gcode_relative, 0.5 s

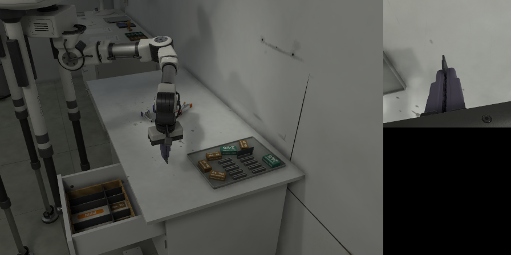R 651 -303 226, -7 15 -99, -88 -47 -1, 2. Base. Camera 844 -1331 942, -8 86 -50, 100 9 0

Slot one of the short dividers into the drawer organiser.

G91 G1 X-107.2 Y-42.7 Z-1.6 A-1.3 B-0.3 C-45.9 S0.3
